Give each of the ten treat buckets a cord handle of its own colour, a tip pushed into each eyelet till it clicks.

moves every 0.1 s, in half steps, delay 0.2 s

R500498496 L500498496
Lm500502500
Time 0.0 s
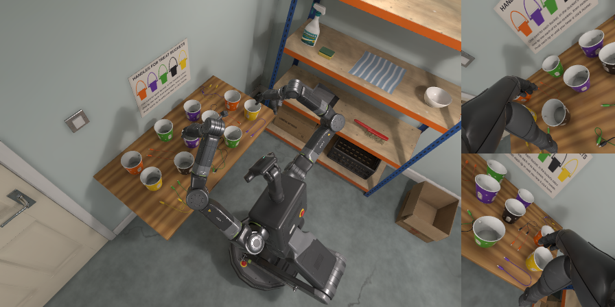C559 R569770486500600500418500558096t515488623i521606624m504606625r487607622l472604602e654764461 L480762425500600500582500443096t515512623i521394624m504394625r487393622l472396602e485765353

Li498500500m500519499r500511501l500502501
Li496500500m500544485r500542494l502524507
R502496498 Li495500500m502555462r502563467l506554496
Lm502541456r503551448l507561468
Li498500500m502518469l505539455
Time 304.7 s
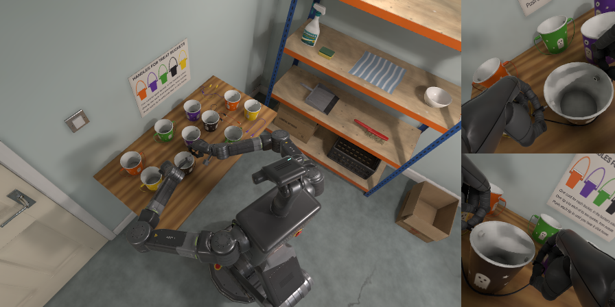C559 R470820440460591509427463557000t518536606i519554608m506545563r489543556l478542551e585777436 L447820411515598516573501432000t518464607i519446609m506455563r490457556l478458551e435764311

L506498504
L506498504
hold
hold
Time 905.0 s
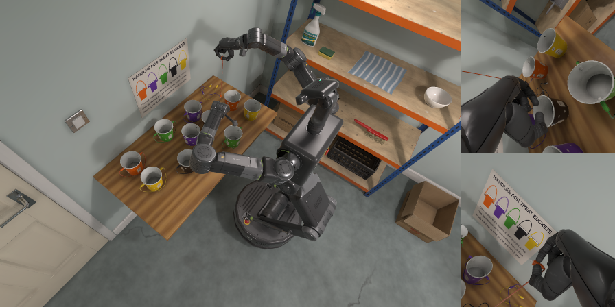C559 R505727531471595510411469533000t518535607i519554608m507545563r490543556l478542551e605730538 L505786478468594513448494415004t518467607i518439607m506457575r490460566l479461560e490727377

R496458482500504500500 L494484506512494526500
R490466472500504502500 L494490512512494526500
R487472464500504502500 L496494518512494526500
R485478458500504500500 L498496522512494526500
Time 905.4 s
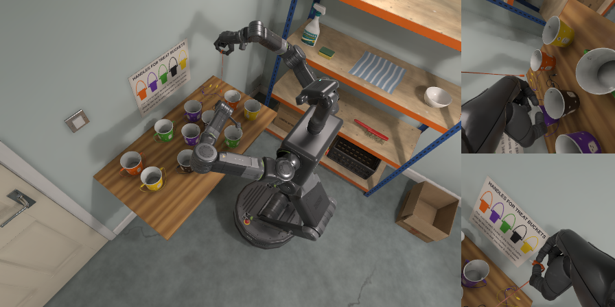C559 R505717529472595512412469535000t518535607i519554608m507545563r490543556l478542551e601724535 L503782479452586519453493412004t518467607i518439608m506457575r490460566l479461560e491723376

R485480456500504500500 L498498524512494528500
R483480456502504500500 L498498524514494528500
R483478456500504500500 L498498524514494528500
R485480456500504500500 L498498524514494528500
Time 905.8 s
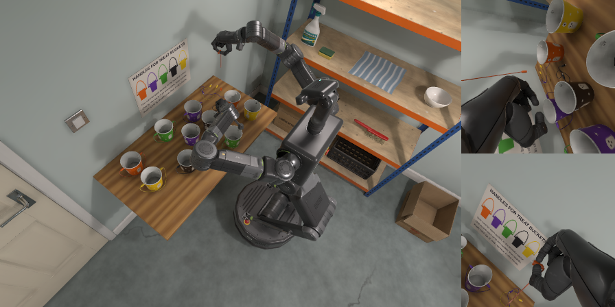C559 R501713521472595512413469538000t518535607i519554608m507545563r490543556l478542551e596720531 L501781483437574523458492409004t518467607i518439608m506457575r490460566l479461560e491725381

R485480454500504500500 L496498526512494528500e503520542
R485480454500504500500 L496498526512494528500e505518540
R485480456500504500500e479474470 L498500526512492528500e505520542
R487482462 L500500526514492526500e505524542
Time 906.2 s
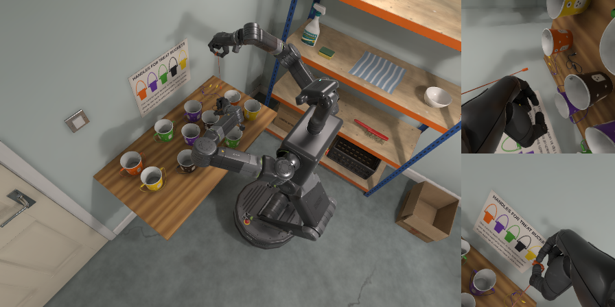C559 R497709512472595513414469540000t518535607i519554608m507545563r490543556l478542551e589715524 L500780489422557526464494407004t518467607i518439608m506457575r490460566l479461560e491730390

R489484468500502502500 L506500528512494526500
R494490478 L513504530510496524500
R498490486500502500500 L521504534510496522500
L527506534510496520500
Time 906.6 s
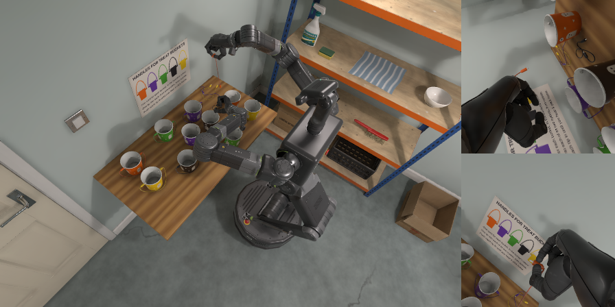C559 R495706505472595513415469542000t518535607i519554608m507545563r490543556l478542551e587712520 L499780494413542527469496405004t518467607i518439608m506457575r490460566l479461560e492733396

R502496496 L529508534510496518500
L527506530508496518500
L524506526506496514500e523514548
L518502518504498510500
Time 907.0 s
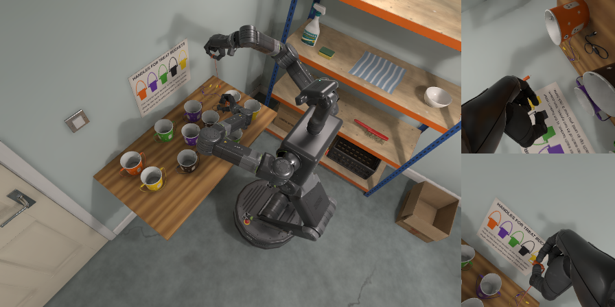C559 R494705504473595514415469543000t518535607i519554608m507545563r490543556l478542551e586711518 L503781501408528527472499404004t518467607i518439608m506457575r490460566l479461560e495739407

L512502512504498508500
hold
hold
hold
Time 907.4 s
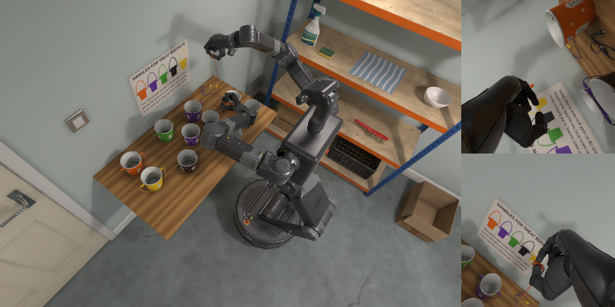C559 R494705504472595514415469543000t518535607i519554608m507545563r490543556l478542551e586710518 L507782505405519525474500403004t518467607i518439608m506457575r490460566l479461560e499741415

hold
hold
hold
hold
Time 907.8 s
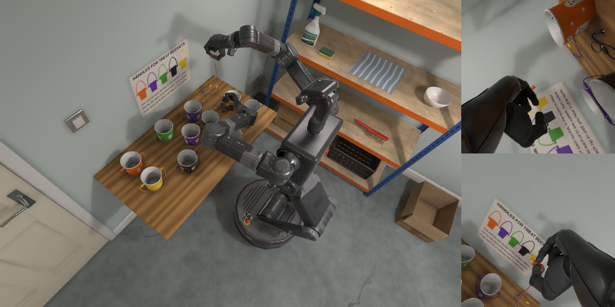C559 R494705504472595514415469543000t518535607i519554608m507545563r490543556l478542551e586711518 L507782505405518525474500403004t518467607i518439608m506457575r490460566l479461560e499741415

hold
hold
hold
hold
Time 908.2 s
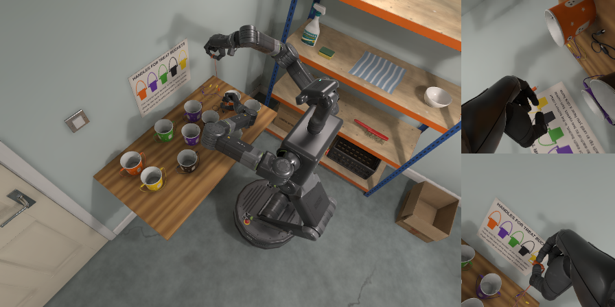C559 R494705504472595514415469543000t518535607i519554608m507545563r490543556l478542551e586711518 L507782505405518525474500403004t518467607i518439608m506457575r490460566l479461560e499741415

hold
hold
hold
hold
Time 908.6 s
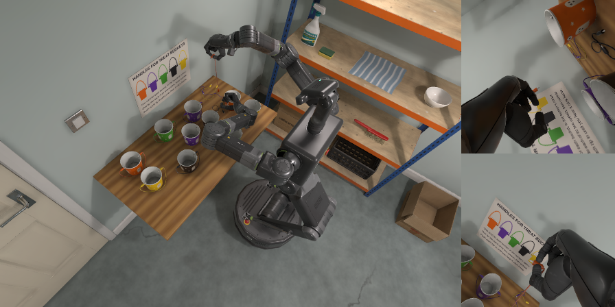C559 R494705504472595514415469543000t518535607i519554608m507545563r490543556l478542551e586711518 L507782505405518525474500403004t518467607i518439608m506457575r490460566l479461560e499741415

hold
hold
hold
hold
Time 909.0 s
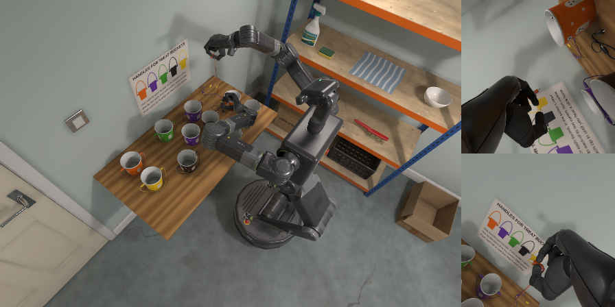C559 R494705504472595514415469543000t518535607i519554608m507545563r490543556l478542551e586711518 L507782505405518525474500403004t518467607i518439608m506457575r490460566l479461560e499741415

hold
hold
hold
hold
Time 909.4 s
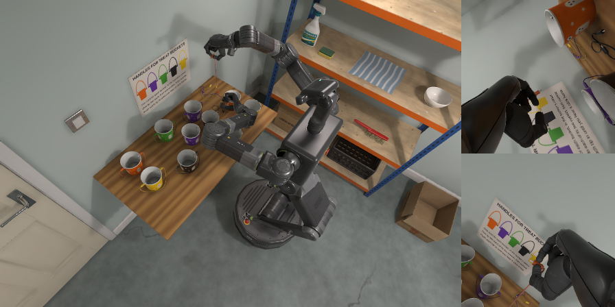C559 R494705504472595514415469543000t518535607i519554608m507545563r490543556l478542551e586711518 L507782505405518525474500403004t518467607i518439608m506457575r490460566l479461560e499741415

hold
hold
hold
hold
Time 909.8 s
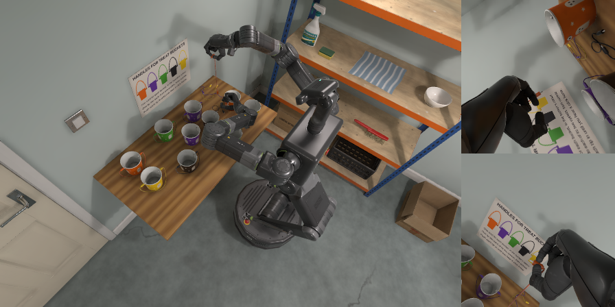C559 R494705504472595514415469543000t518535607i519554608m507545563r490543556l478542551e586711518 L507782505405518525474500403004t518467607i518439608m506457575r490460566l479461560e499741415

hold
hold
hold
hold
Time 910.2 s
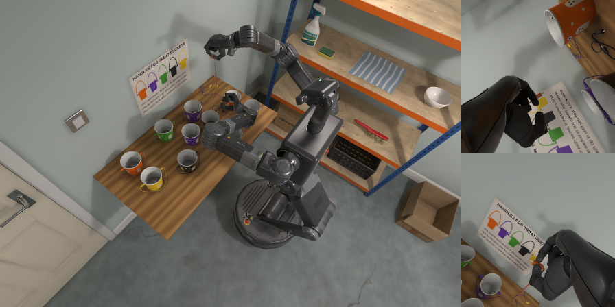C559 R494705504472595514415469543000t518535607i519554608m507545563r490543556l478542551e586711518 L507782505405518525474500403004t518467607i518439608m506457575r490460566l479461560e499741415

hold
hold
hold
hold
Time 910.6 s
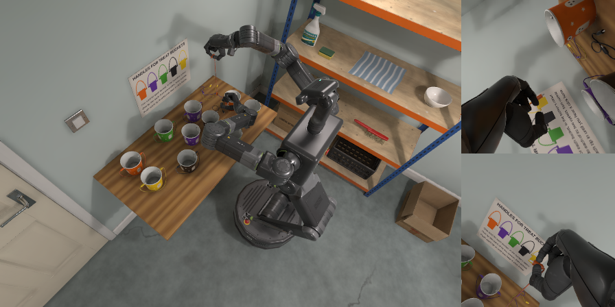C559 R494705504472595514415469543000t518535607i519554608m507545563r490543556l478542551e586711518 L507782505405518525474500403004t518467607i518439608m506457575r490460566l479461560e499741415

hold
hold
hold
hold
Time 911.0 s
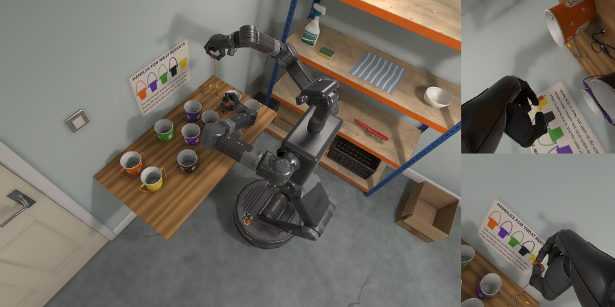C559 R494705504472595514415469543000t518535607i519554608m507545563r490543556l478542551e586711518 L507782505405518525474500403004t518467607i518439608m506457575r490460566l479461560e499741415

hold
hold
hold
hold
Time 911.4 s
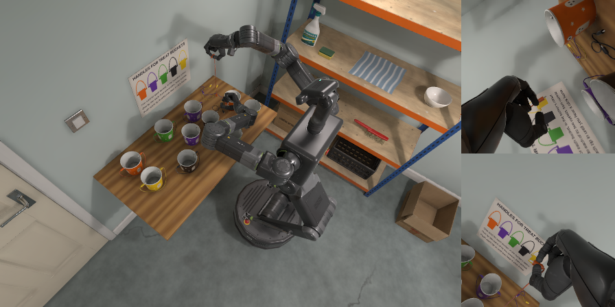C559 R494705504472595514415469543000t518535607i519554608m507545563r490543556l478542551e586711518 L507782505405518525474500403004t518467607i518439608m506457575r490460566l479461560e499741415

hold
hold
hold
hold
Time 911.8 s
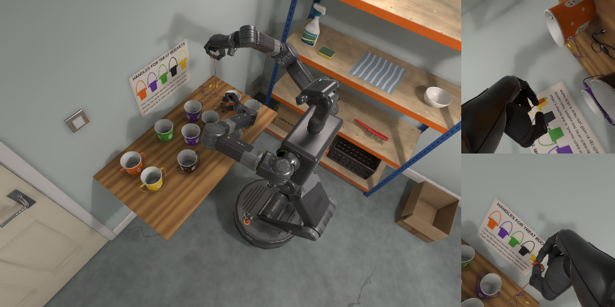C559 R494705504472595514415469543000t518535607i519554608m507545563r490543556l478542551e586711518 L507782505405518525474500403004t518467607i518439608m506457575r490460566l479461560e499741415

hold
hold
hold
hold
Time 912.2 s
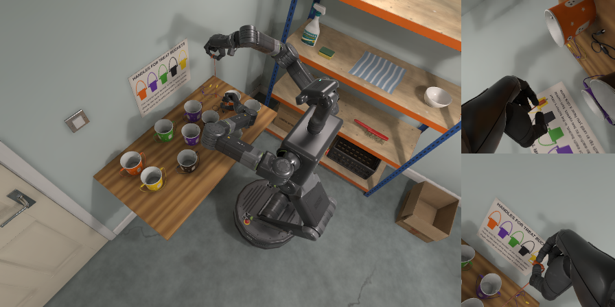C559 R494705504472595514415469543000t518535607i519554608m507545563r490543556l478542551e586711518 L507782505405518525474500403004t518467607i518439608m506457575r490460566l479461560e499741415

hold
hold
hold
hold
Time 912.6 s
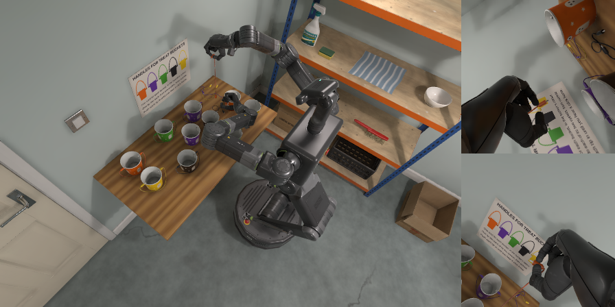C559 R494705504472595514415469543000t518535607i519554608m507545563r490543556l478542551e586711518 L507782505405518525474500403004t518467607i518439608m506457575r490460566l479461560e499741415

hold
hold
hold
hold
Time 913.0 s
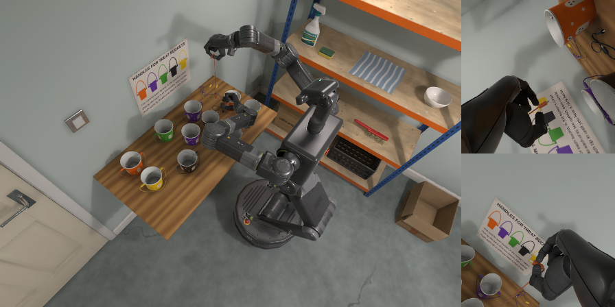C559 R494705504472595514415469543000t518535607i519554608m507545563r490543556l478542551e586711518 L507782505405518525474500403004t518467607i518439608m506457575r490460566l479461560e499741415

hold
hold
hold
hold
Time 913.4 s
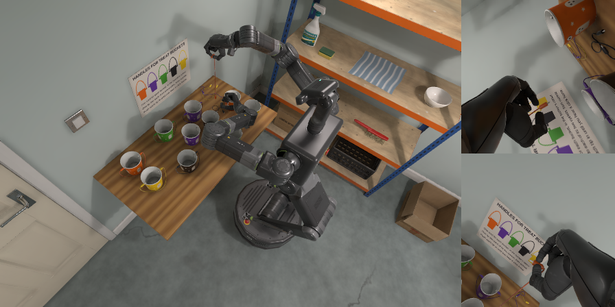C559 R494705504472595514415469543000t518535607i519554608m507545563r490543556l478542551e586711518 L507782505405518525474500403004t518467607i518439608m506457575r490460566l479461560e499741415

hold
hold
hold
hold
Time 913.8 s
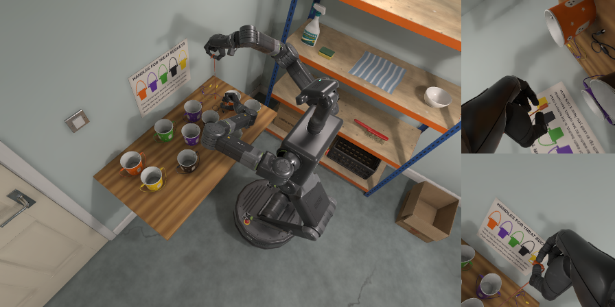C559 R494705504472595514415469543000t518535607i519554608m507545563r490543556l478542551e586711518 L507782505405518525474500403004t518467607i518439608m506457575r490460566l479461560e499741415

hold
hold
hold
hold
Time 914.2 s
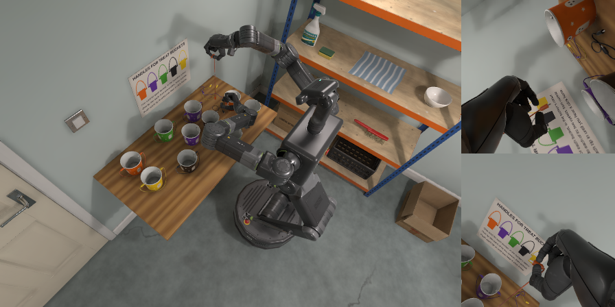C559 R494705504472595514415469543000t518535607i519554608m507545563r490543556l478542551e586711518 L507782505405518525474500403004t518467607i518439608m506457575r490460566l479461560e499741415

hold
hold
hold
hold
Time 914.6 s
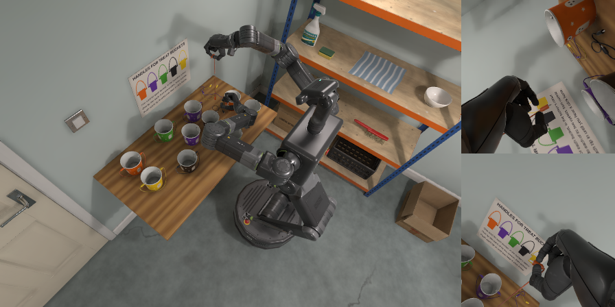C559 R494705504472595514415469543000t518535607i519554608m507545563r490543556l478542551e586711518 L507782505405518525474500403004t518467607i518439608m506457575r490460566l479461560e499741415

hold
hold
hold
hold
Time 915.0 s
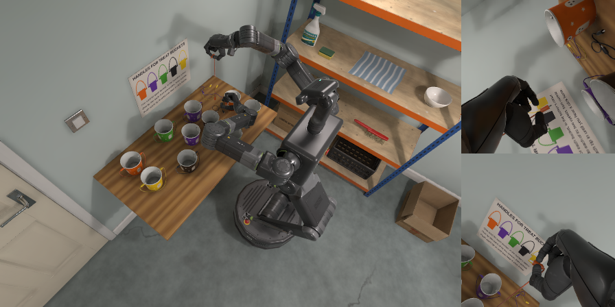C559 R494705504472595514415469543000t518535607i519554608m507545563r490543556l478542551e586711518 L507782505405518525474500403004t518467607i518439608m506457575r490460566l479461560e499741415

hold
hold
hold
hold
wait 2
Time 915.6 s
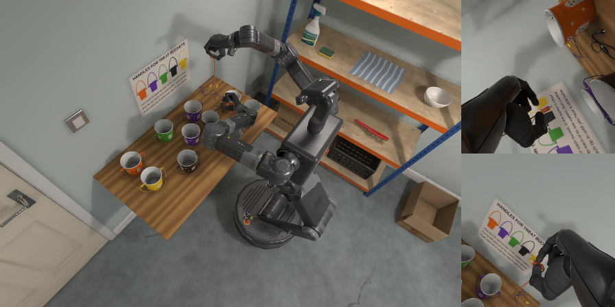C559 R494705504472595514415469543000t518535607i519554608m507545563r490543556l478542551e586711518 L507782505405518525474500403004t518467607i518439608m506457575r490460566l479461560e499741415

hold
hold
hold
hold
hold
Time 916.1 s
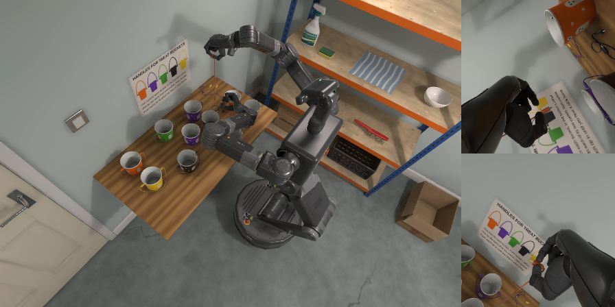C559 R494705504472595514415469543000t518535607i519554608m507545563r490543556l478542551e586711518 L507782505405518525474500403004t518467607i518439608m506457575r490460566l479461560e499741415

hold
hold
hold
hold
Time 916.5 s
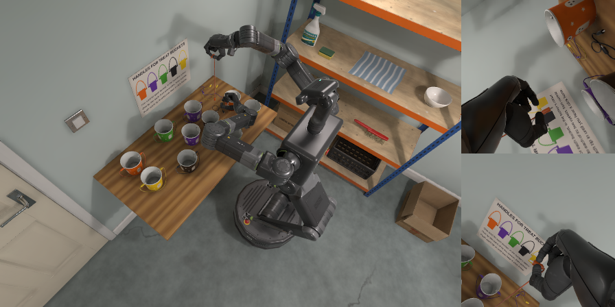C559 R494705504472595514415469543000t518535607i519554608m507545563r490543556l478542551e586711518 L507782505405518525474500403004t518467607i518439608m506457575r490460566l479461560e499741415

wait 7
Rt500511495
hold
hold
hold
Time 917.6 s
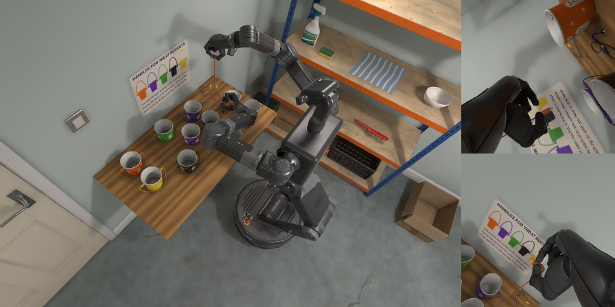C559 R494705504472595514415469543000t518535607i519554608m507545563r490543556l478542551e586711518 L507782505405518525474500403004t518467607i518439608m506457575r490460566l479461560e499741415

hold
hold
hold
hold
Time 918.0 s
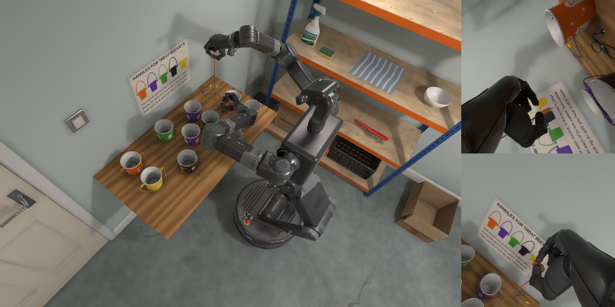C559 R494705504472595514415469543000t518535607i519554608m507545563r490543556l478542551e586711518 L507782505405518525474500403004t518467607i518439608m506457575r490460566l479461560e499741415

hold
hold
hold
hold
